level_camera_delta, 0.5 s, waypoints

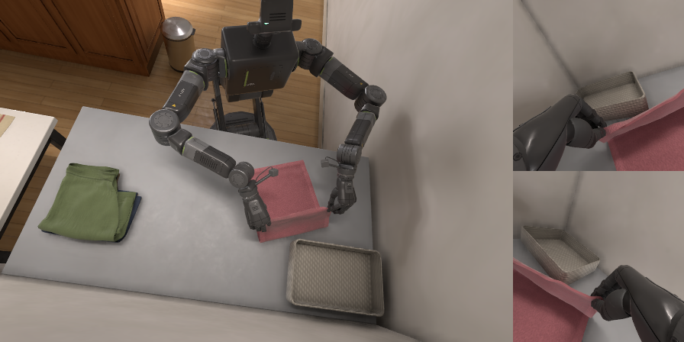R 147 902 158, 31 93 -18, 27 -27 -92, 0, tips 15 41 124, 22 52 126, 2 49 124, -13 47 122, -27 49 109. L 399 902 218, -18 93 -32, -23 28 93, 0, tips 15 -41 124, 22 -51 126, 3 -51 126, -12 -47 122, -28 -49 109. Base. Camera 1039, 11 92 37, 99 -12 0

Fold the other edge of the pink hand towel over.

R488531546485496499500t506537478i496474487m502492495r500500500l499500500 L488531545487504493500t506461477i496525487m502512494r500500500l500500500 B500500500
